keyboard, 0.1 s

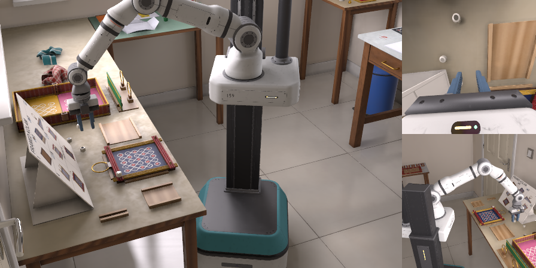R -467 966 1673, 1 100 1, 93 -1 37, 32. Base. Camera 1037, -1 52 86, 100 2 0

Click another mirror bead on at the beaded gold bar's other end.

> a14 f1 w24
